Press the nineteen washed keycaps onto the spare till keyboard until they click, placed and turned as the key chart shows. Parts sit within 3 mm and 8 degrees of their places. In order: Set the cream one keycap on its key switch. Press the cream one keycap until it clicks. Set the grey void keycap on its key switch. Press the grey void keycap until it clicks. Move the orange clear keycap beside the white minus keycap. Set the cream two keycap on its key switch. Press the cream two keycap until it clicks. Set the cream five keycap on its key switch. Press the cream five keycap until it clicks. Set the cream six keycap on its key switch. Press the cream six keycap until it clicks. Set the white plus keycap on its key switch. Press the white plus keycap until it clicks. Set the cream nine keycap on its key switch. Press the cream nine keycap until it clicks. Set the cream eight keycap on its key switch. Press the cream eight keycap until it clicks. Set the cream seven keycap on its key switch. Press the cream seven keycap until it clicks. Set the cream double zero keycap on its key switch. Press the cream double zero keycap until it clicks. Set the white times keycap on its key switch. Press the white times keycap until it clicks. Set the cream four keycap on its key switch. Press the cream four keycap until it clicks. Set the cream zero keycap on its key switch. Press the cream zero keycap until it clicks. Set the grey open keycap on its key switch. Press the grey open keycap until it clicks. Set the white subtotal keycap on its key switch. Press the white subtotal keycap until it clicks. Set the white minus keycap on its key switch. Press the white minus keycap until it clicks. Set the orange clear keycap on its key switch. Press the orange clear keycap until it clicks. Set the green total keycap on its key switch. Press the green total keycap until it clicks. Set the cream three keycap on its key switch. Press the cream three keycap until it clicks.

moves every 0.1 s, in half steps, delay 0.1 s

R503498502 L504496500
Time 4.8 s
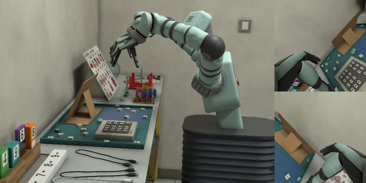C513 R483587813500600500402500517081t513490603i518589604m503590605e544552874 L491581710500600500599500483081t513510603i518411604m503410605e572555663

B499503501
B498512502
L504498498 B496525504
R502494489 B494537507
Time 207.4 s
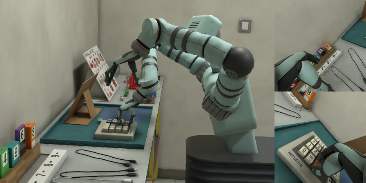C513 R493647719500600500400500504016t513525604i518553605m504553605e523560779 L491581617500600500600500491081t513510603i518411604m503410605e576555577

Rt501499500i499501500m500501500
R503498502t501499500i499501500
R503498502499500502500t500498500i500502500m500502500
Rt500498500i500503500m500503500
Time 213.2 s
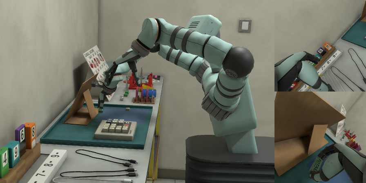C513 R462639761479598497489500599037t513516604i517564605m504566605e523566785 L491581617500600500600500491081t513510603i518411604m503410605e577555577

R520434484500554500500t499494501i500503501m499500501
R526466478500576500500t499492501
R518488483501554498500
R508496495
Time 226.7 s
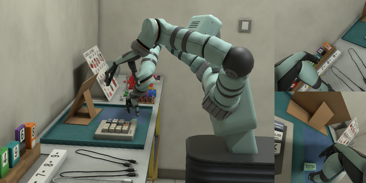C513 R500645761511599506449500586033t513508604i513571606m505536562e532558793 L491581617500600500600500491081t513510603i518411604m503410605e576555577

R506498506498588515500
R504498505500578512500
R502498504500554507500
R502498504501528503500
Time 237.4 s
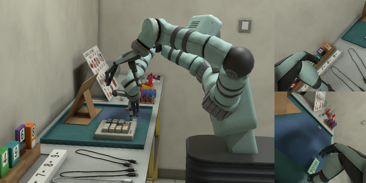C513 R500651763500600500526500597062t512503604i517578606m504578605e526567792 L491581617500600500600500491081t513510603i518411604m503410605e576555577

R502500501t500504500m500497500
R503508502t500506500i500494500m500492500
R503516502t500505500i500489500m500488500
R502516501t500505500m500495500
R502512501t500504500i500497500m500495500
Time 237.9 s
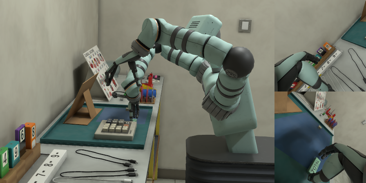C513 R500653763500600500526500597049t513508604i517570606m504569605e525569792 L491581617500600500600500491081t513510603i518411604m503410605e576555577

Rt500504500i500497500
Rt500502500m500499500
Rt500506500i500495500m500498500
R502498501t501510499i500493499m500497499
hold
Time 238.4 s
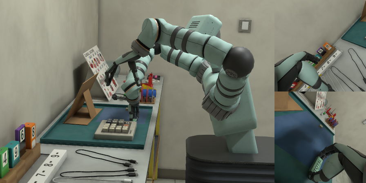C513 R500655763500600500526500597045t513510605i517567606m504567605e525569792 L491581617500600500600500491081t513510603i518411604m503410605e576555577

Rt501512499i500492499m500495499
R502494501i500492499
R502480501
R502464501
R502444497
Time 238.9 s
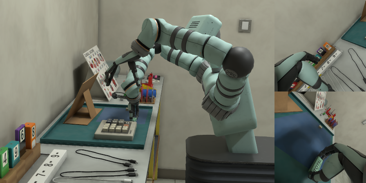C513 R500652763500600500526500597044t513510605i518566605m504567605e525568792 L491581617500600500600500491081t513510603i518411604m503410605e576555577

R500434488500498500500
R493454462500494500500
R485480434501488498500
R479494409501482498500
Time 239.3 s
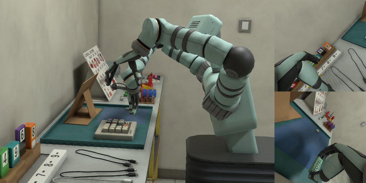C513 R499642757500600500523500597044t513510605i518566605m504566605e527561790 L492581617500600500600500491081t513510603i518411604m503410605e576555577

R477498398500480500500
R483502414499484502500
R490504437499488502500
R495506466
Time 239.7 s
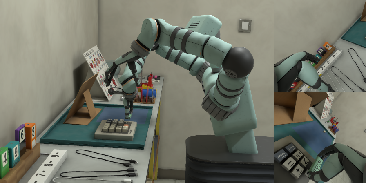C513 R494642737501600501510499600044t513510605i518566605m504566605e520562773 L491582616500600500600500491081t513510603i518411604m503410605e576555577

R499508490
hold
hold
hold
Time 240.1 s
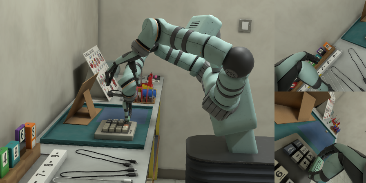C513 R493644735500600500508500600044t513510605i518566605m504566605e518564768 L491581617500600500600500491081t513510603i518411604m503410605e576555577

R502506501
R502514501500498500500
R502514504
R502510504
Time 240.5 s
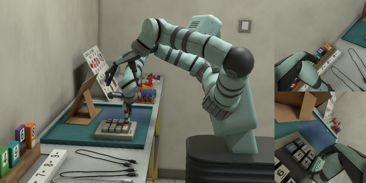C513 R493646734500600500507500600044t513510605i518566605m504566605e517565768 L491581617500600500600500491081t513510603i518411604m503410605e576555577

hold
R502500501
hold
hold
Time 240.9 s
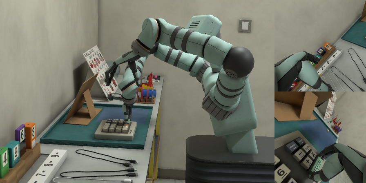C513 R493647735500600500507500600044t513510605i518566605m504567605e517566768 L491581617500600500600500491081t513510603i518411604m503410605e576555577

Rt500509499i500494499m500497499
R502496501502500501500t500503500i500498500m500499500
Rt500499500i500501500m500501500
R502496501502500501500t500499500i500501500m500501500
Rt500498500i500502500m500502500
